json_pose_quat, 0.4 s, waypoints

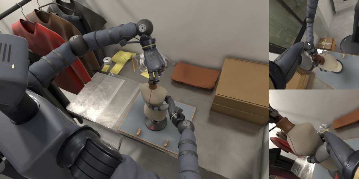R 494 -101 231, -19 97 -17, 98 19 0, 70, tips 14 4 124, 21 89 125, 4 88 125, -13 87 121, -28 106 101. L 498 -100 395, -1 0 -100, 61 79 -1, 19, tips 15 -28 124, 24 -63 126, 6 -62 125, -10 -42 56, -22 -41 51. Base. Camera 44 -444 1005, 45 47 -76, 59 -79 -14
{"right": {"position": [0.494, -0.101, 0.231], "rotation": [0.495, -0.485, -0.593, -0.410], "gripper": 0.070, "thumb": [0.014, 0.004, 0.124], "index": [0.021, 0.089, 0.125], "middle": [0.004, 0.088, 0.125], "ring": [-0.013, 0.087, 0.121], "little": [-0.028, 0.106, 0.101]}, "left": {"position": [0.498, -0.100, 0.395], "rotation": [0.002, -0.321, -0.947, 0.002], "gripper": 0.019, "thumb": [0.015, -0.028, 0.124], "index": [0.024, -0.063, 0.126], "middle": [0.006, -0.062, 0.125], "ring": [-0.010, -0.042, 0.056], "little": [-0.022, -0.041, 0.051]}, "base": [0.000, 0.000, 0.000]}

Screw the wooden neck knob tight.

{"right": {"rotation": [0.496, -0.485, -0.592, -0.409], "gripper": 0.055, "thumb": [0.015, 0.023, 0.123], "index": [0.021, 0.079, 0.125], "middle": [0.005, 0.082, 0.125], "ring": [-0.013, 0.084, 0.121]}, "left": {"position": [0.498, -0.099, 0.395], "rotation": [0.002, -0.355, -0.935, 0.000], "gripper": 0.005, "thumb": [0.018, -0.054, 0.114], "index": [0.022, -0.048, 0.120], "middle": [0.006, -0.049, 0.119], "little": [-0.021, -0.040, 0.051]}}
